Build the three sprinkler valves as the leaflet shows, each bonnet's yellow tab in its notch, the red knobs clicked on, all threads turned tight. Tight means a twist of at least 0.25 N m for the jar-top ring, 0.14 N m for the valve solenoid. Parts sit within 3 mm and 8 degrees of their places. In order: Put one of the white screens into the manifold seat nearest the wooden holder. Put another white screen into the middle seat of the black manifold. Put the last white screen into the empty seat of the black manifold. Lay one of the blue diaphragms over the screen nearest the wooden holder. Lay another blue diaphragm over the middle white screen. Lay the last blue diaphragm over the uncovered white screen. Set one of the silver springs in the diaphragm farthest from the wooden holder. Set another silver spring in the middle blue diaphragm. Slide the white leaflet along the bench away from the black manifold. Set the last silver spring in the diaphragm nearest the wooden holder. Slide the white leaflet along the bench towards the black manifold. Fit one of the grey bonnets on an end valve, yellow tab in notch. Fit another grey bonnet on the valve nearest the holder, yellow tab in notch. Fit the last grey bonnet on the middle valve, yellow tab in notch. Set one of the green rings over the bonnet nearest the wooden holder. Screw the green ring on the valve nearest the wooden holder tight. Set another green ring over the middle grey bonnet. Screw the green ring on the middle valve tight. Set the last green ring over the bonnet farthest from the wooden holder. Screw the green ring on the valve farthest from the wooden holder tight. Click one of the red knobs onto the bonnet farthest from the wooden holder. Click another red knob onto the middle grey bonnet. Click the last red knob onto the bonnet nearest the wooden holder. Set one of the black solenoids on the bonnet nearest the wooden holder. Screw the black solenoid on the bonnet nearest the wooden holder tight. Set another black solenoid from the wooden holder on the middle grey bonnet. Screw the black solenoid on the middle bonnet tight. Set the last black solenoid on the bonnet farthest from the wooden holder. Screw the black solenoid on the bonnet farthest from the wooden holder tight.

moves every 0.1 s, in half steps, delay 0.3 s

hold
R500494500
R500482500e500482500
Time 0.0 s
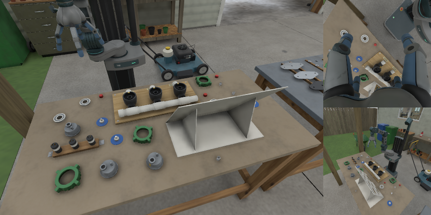C546 R400583434500600500595500531160t500407658i593500658m500593658r407500658e386542500

R500468500e498466501
R500466500e498462501
R500476500e500474500
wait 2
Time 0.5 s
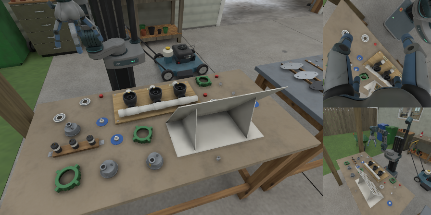C546 R400578434500600500595500531160t500407658i593500658m500593658r407500658e386539500

hold
hold
hold
B500500503
B501500509
B503500518
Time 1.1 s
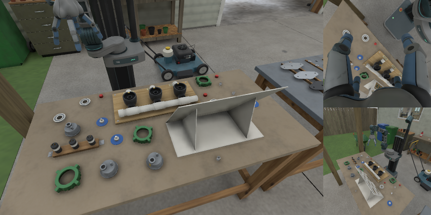C546 R400576434500600500595500531160t500407658i593500658m500593658r407500658e386536500

B504500527
B505500534
R501500502 B506500540
B507500547
R502500499 B508500553
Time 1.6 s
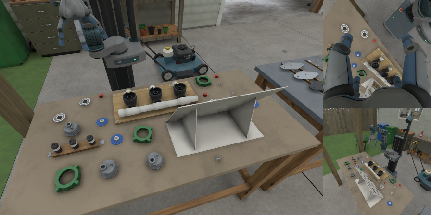C546 R408576432500600500593500537160t500407658i593500658m500593658r407500658e389536498

B509500559
B510501564
B511501569
R503500501 B511501572
B512501576
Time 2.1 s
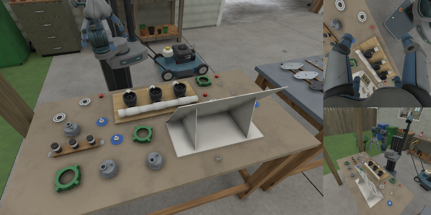C546 R434576431500600500584500555160t500407658i593500658m500593658r407500658e401536492

B512501579
B512501580
B512501581
B513501581
B513501581
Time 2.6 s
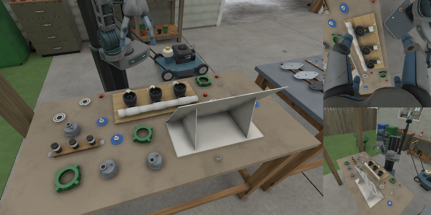C546 R471576439500600500564500577160t500407658i593500658m500593658r407500658e422536488

B512501579
B511501577
B511501574
B511501571
B511501566
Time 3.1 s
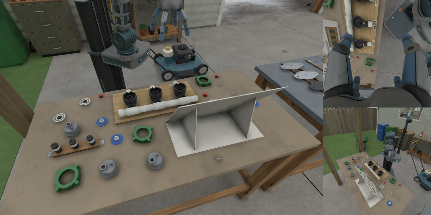C546 R507576458500600500538500593160t500407658i593500658m500593658r407500658e444536489

B510501561
B508501556
B507501550
R497500499 B507501543
R499500498 B506500536
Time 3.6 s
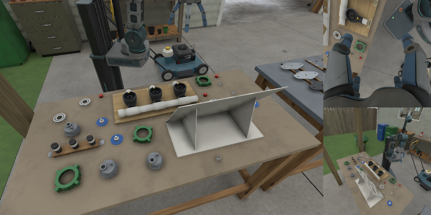C546 R530576482500600500513500599160t500407658i593500658m500593658r407500658e463536497

B504500529
B503500522
B502500514
R501500497 B501500506
hold
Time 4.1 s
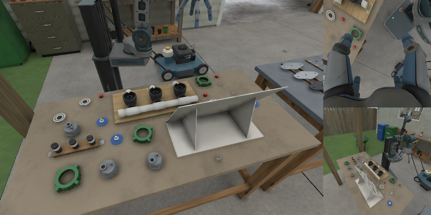C546 R540576498500600500498500600160t500407658i593500658m500593658r407500658e472536503

hold
hold
hold
B501500497
B503500491
B505500483
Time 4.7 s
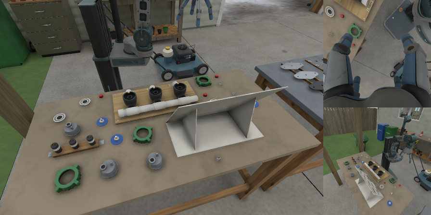C546 R541576499500600500496500600160t500407658i593500658m500593658r407500658e474536504

B506500474
R499500498 B508500467
B511500460
B513499454
R502500499 B514499447
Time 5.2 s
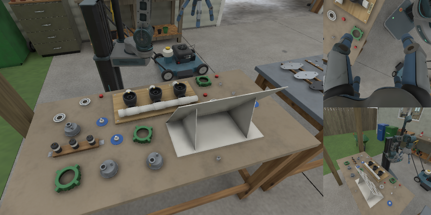C546 R541576494500600500501500600160t500407658i593500658m500593658r407500658e474536502

B516499442
R499500498 B518499437
B519499432
B519499428
B520498425
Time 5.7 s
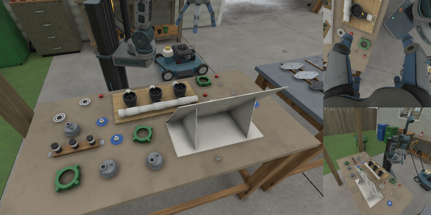C546 R538576474500600500519500598160t500407658i593500658m500593658r407500658e474536494

B522498421
B523498420
B522498419
B522498419
B523498419
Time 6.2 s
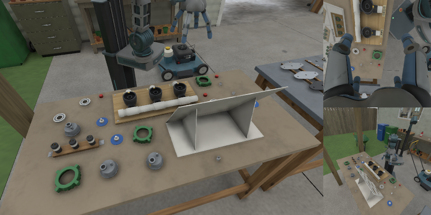C546 R527576444500600500546500589160t500407658i593500658m500593658r407500658e471536482

B523498420
B522498421
B521498424
B520498427
B519498431
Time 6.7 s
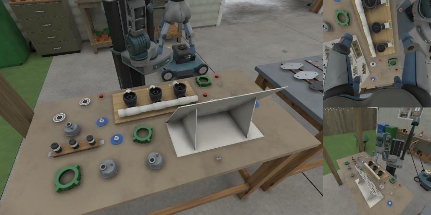C546 R506576416500600500571500570160t500407658i593500658m500593658r407500658e463536470

B518498435
B517498440
B516499446
B514499452
B512499457
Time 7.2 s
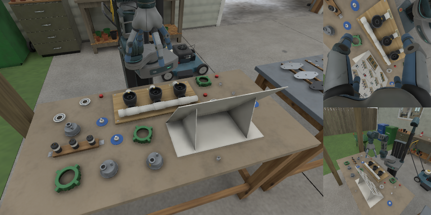C546 R479576398500600500588500547160t500407658i593500658m500593658r407500658e454536461

B510499462
B508499470
R503500501 B506499477
B504499485
B502499492
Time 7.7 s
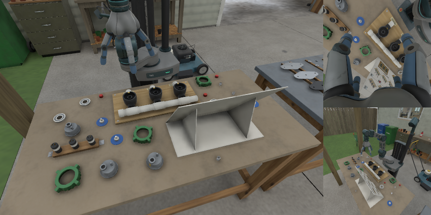C546 R460576391500600500595500531160t500407658i593500658m500593658r407500658e447536457

hold
hold
R498502501500502500500t500501500i499500500m500499500r501500500 B500500500
R487508499500510500500t500512500i488500500m500488500r512500500
R473518499500520500500
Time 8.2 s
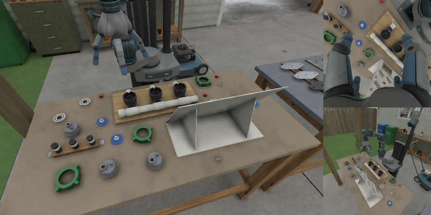C546 R455576389500600500597500526160t500407658i593500658m500593658r407500658e445536456

R454530500500526500500t500511499i489500499m500489499r511500499
R437542499500528500500t500511499i490500499m500490499r510500499
R423552496500528500500t500512500i489500500m500489500r511500500
R414558497500526500500t500512500i488500500m500488500r512500500
R411560504498526501500t500513500i488500500m500488500r512500500
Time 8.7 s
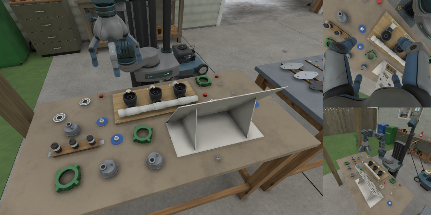C546 R450580389500600500599500513143t500419658i581500658m500581658r419500658e443536458

R413562510498526501500t500512500i488500500m500488500r512500500
R413560500500526500500t500512500i488500500m500488500r512500500
R415556487500528500500t500512500i488500500m500488500r512500500
R413558486498528501500t500510500i488500500m500488500r512500500
R412560494498526501500t500505500i490500500m500490500r510500500
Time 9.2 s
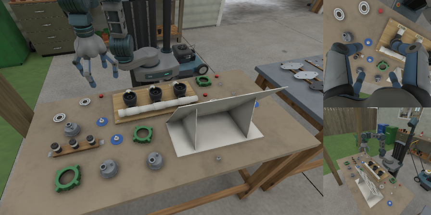C546 R427596390500600500599500488107t500439657i565500658m500565658r435500658e437536461

R411560497498526501500t500503500i495500500m500495500r505500500
R413560496498526501500t500502500i497500500m500497500r503500500e458516477
R413562496499528503500t500507499i491500498m500491498r509500498e454520475
R411562497499528503500t500502499i496500499m500496499r504500499
R413564496498526501500t500499500i501500500m500501500r499500500
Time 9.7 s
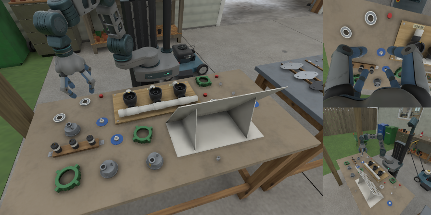C546 R404612388501600500593499464079t500451657i549500658m500549658r451500658e429538454

R413564496498526501500i503500501m500503501r497500501
R414564497498526501500
R416564496499526503500
R427560496499526503500
R440552497499526503500
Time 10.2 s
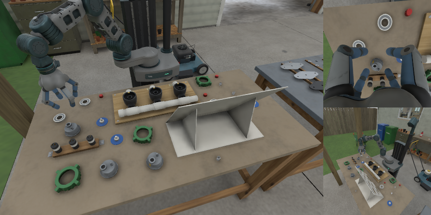C546 R380629387501600500581499442074t500454657i546500657m500546657r454500657e416545446

R460538498498524501500
R479526497498520501500
R492514498
R499504498
hold
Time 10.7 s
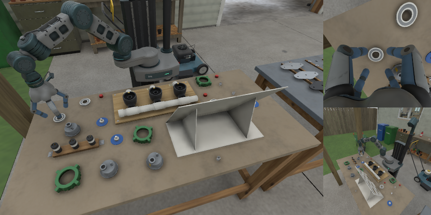C546 R362644386501600500565500424075t500453657i547500658m500547658r453500658e405555439

hold
R500514500t500498500i501500500m500501500r499500500
R500528500500502500500
R503536501
R504534502i501500500
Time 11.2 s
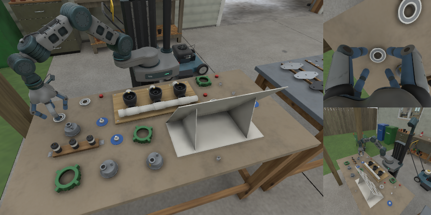C546 R361646386500600500561500421075t500453657i547500658m500547658r453500658e404556438

R503526501
R500518500
hold
hold
hold
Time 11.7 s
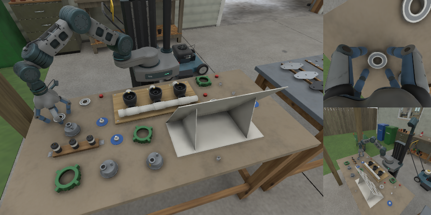C546 R361655386500600500561500420077t500451657i548500658m500548658r452500658e403558437

R500502500
R500504500
R500506500
R500506500
R500500500
Rr499500500
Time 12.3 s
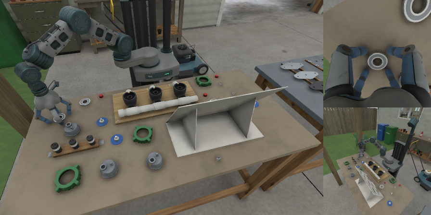C546 R361656386500600500561500420077t500451657i548500658m500548658r452500658e403559436

hold
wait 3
Rt500507500i493500500m500493500r507500500
Rt500512500i488500500m500488500r512500500
Rt500512500i488500500m500488500r512500500
Rt500504500i496500500m500496500r504500500
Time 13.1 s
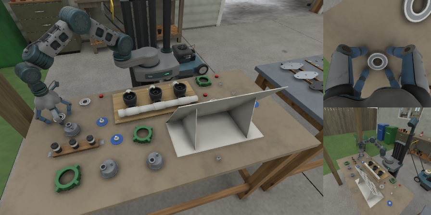C546 R361656386500600500561500420077t500452657i548500657m500548658r452500657e403559436

Rt500503499i494500498m500494498r506500498
Rt500506498i490500497m500490497r510500497
Rt500508498i487500496m500487496r512500496
Rr510500497
Ri489500497
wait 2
R504486502
R511474502
R534466508
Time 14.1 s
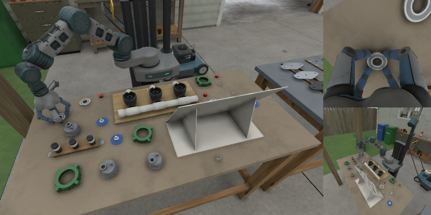C546 R361656386500600500561500420052t500464657i536500657m500536657r465500656e403559436

R559464513
R577464518
R587464522
R592466523
R595466523
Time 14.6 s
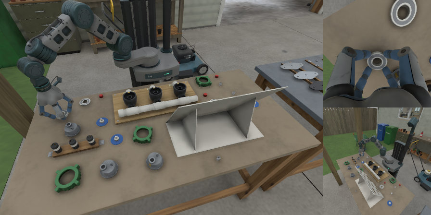C546 R368649388500600499561500420052t500464657i536500657m500536657r465500656e408552440

R595468523
R595470523
R595472523
R595472523
R595474523e537486545
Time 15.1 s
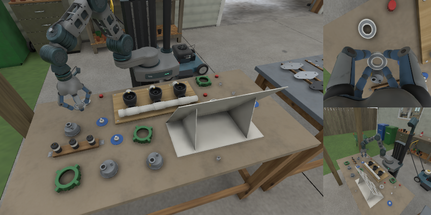C546 R393640394499600499561500420052t500464657i536500657m500536657r465500656e423541450

R597474522e532490544
R597474522e529492543
R598476524
R598478524
R595480523
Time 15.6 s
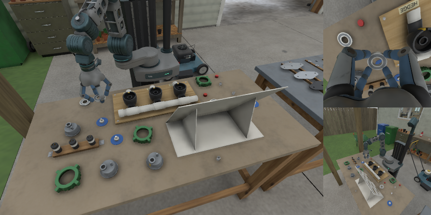C546 R418633400499600499561500420052t500464657i536500657m500536657r465500656e435536463

R585486520
R573492516
R553500510
R532504508
R515504504502498499500
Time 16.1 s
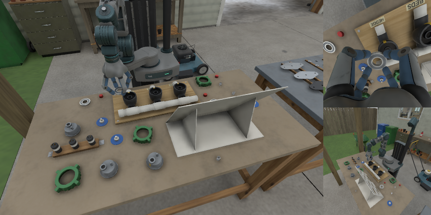C546 R443628406499600499560500420052t500464657i536500657m500536657r465500656e441535474

hold
hold
hold
R497512499
R500524500
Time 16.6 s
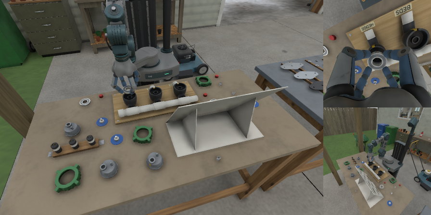C546 R451628408500600500561500421052t500464657i536500657m500536657r465500656e441536474

R500530500
R500530500
R500526500
R500520500e494500487
R500514500e492500491
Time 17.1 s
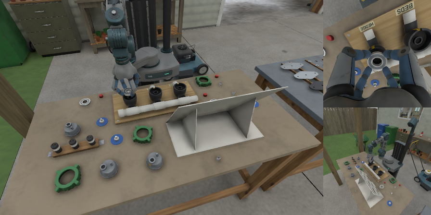C546 R451632408500600500561500421052t500464657i536500657m500536657r465500656e442535472

R500508500e494500494
Re498498497
hold
hold
hold
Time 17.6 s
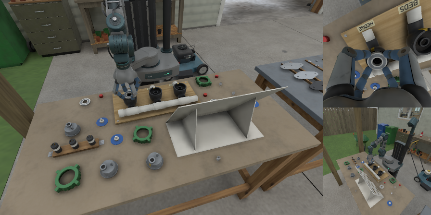C546 R451637408500600500561500421052t500464657i536500657m500536657r465500656e441535469

Rt500503499i494500499m500495499r505500499
Rt500499500i501500500m500499500r501500500
Rt500498500i502500500m500502500r498500500
Rt500496500i504500500m500504500r496500500
Rt500493500i506500500m500507500r493500500
Rm500507500r493500500
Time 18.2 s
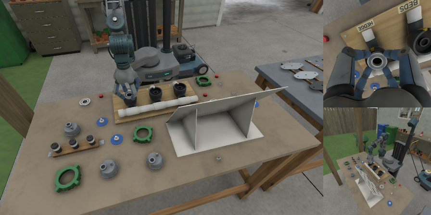C546 R451637408500600500561500421054t500463657i537500657m500536657r464500657e441535469

hold
Rm500502500
Ri501500500
hold
hold
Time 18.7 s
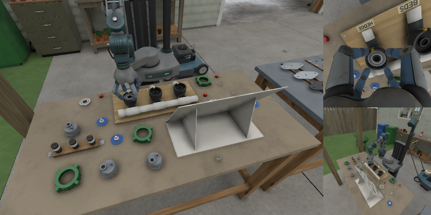C546 R451637408500600500561500421069t500456657i543500657m500544657r457500657e441535469

R497488502t500497500i503500500m500503500r497500500
R489476502
R462476504
R430486506
R407496509i501500500
R397504511
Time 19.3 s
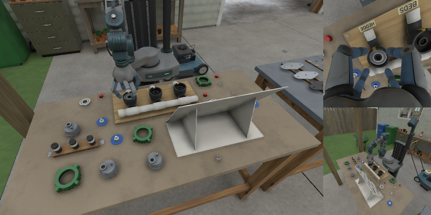C546 R449634408500600500561500421074t500453657i546500657m500546657r454500657e440535471

R394510511
R392512512
R394514511
R394516511
R394520511
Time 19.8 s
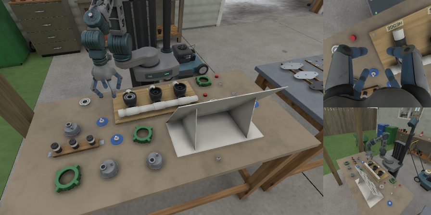C546 R423634411501600500561500421075t500453657i547500657m500547657r453500657e436535473

R397522511
R410524510
R425524507
R450522505
R472518502
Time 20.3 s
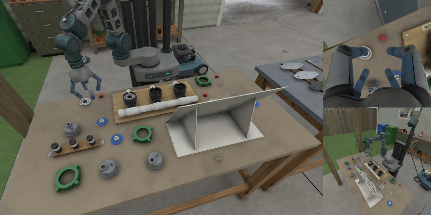C546 R395640414501600500561500421075t500453657i547500657m500547657r453500657e427536468

R489510502
R497504499
hold
hold
hold
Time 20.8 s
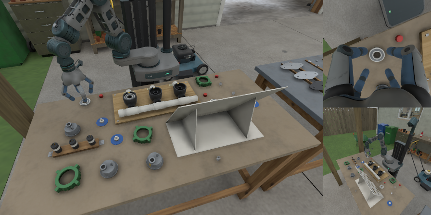C546 R385644415500600500561500421075t500453657i547500657m500547657r453500657e420539464

hold
R500518500t500502500i497500500m500497500r503500500
R500538500t500505499i492500498m500492498r508500499
R500548500t500501500i497500500m500497500r502500500
R500544500i501500501m500501501r499500501e482514483
R500532500i503500501m500503501
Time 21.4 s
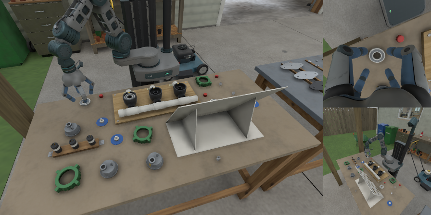C546 R385647415500600500561500421073t500454657i546500657m500546657r454500657e419539463

R498518501
Rm500501500
hold
R500502500
Rr499500500
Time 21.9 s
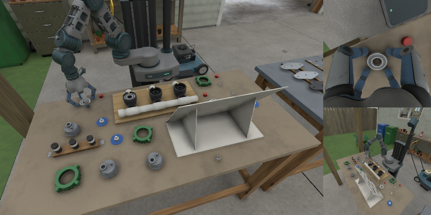C546 R385656415500600500561500421071t500454657i545500658m500545657r455500657e416542459

Rt500505501i494500500m500494500r506500500
Rt500511501i488500500m500488500r512500500
Rt500511500i488500500m500488500r512500500
R502502499t500503499i496500499m500496499r504500499
Rt500505498i493500497m500493497r507500497
Rt500508497i488500496m500488496r512500496
hold
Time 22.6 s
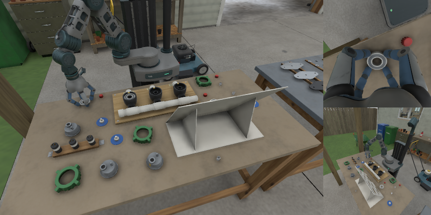C546 R385656415500600500561500421054t500463658i537500658m500536658r463500658e416542459

hold
R502486499
R507468500
R527454501
R552446502
R578448501
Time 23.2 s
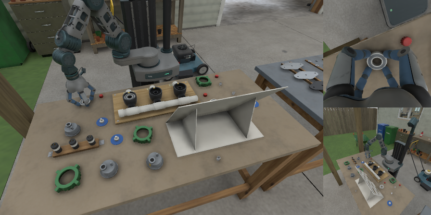C546 R385655415500600500561500421052t500463657i536500657m500535657r464500657e416541459

R595452502
R605460502
R608464503
R607468501
R608472503
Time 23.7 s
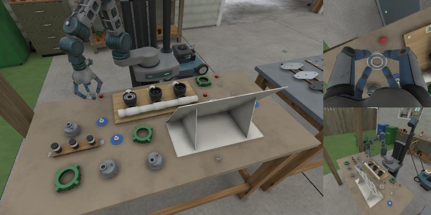C546 R401642415499600499561500421052t500463657i536500657m500535657r465500657e428536469

R609476502e513504530
R609478502e503504519
R610478503e496504508
R612480502e492502498
R612482502e491502482
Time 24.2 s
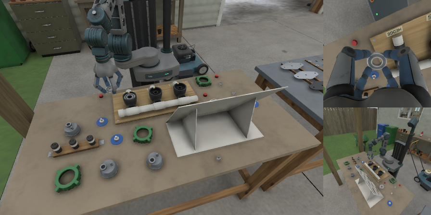C546 R430633416499600499561500421052t500463657i536500657m500535657r465500657e437536480

R612486502e497500471
R614488501
R611490500
R599494501
R583500502
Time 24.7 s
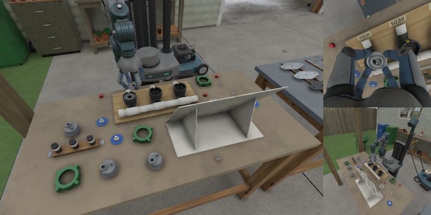C546 R459628417499600500561500421052t500463657i536500657m500535657r465500657e435536479

R559506502
R534510501
R514506500
hold
hold
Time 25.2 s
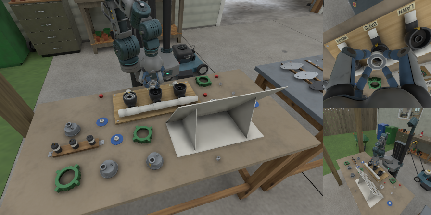C546 R483627417499600500561500421052t500463657i536500657m500535657r465500657e441536468

hold
R500512500
R500524500
R500530500
R500528500
